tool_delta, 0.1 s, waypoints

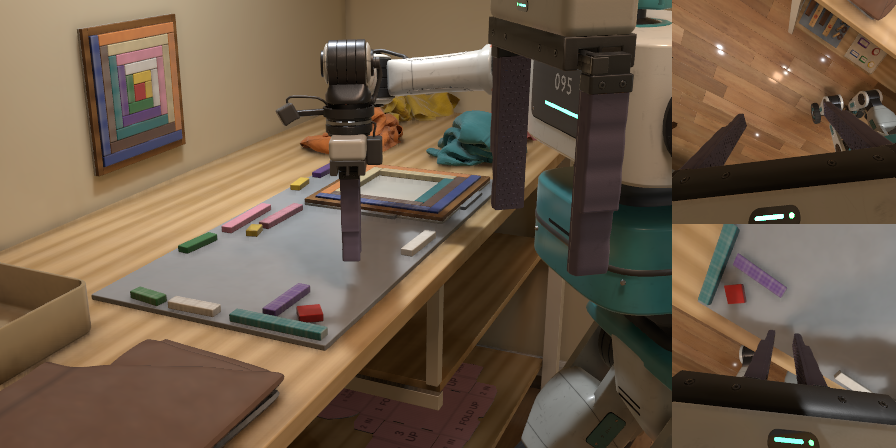R 13 437 1143, 1 100 -7, 6 7 100, 30. L 144 206 585, 0 100 0, -19 0 98, 128. Base. Camera 507, -1 33 94, 100 2 0

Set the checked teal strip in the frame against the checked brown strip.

R514452505498502515500 L499500500500500500500 B500500500
